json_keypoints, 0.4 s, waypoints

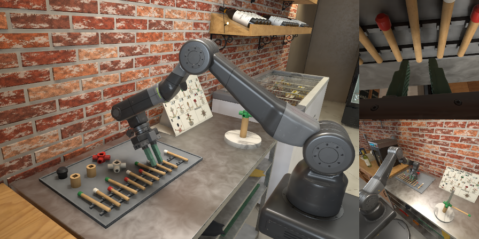R 597 81 67, -56 0 -83, 0 -100 0, 26. Base. Camera 18 759 577, 54 -76 -35, -81 -59 5
{"arm": {"points": [664.1, 81.5, 166.7, 596.7, 104.5, 67.4, 596.8, 58.1, 67.4]}, "base": [0.0, 0.0, 0.000]}

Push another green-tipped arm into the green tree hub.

{"arm": {"points": [664.0, 81.7, 126.6, 596.5, 104.6, 27.3, 596.6, 58.2, 27.4]}, "base": [-0.2, -0.2, 0.000]}
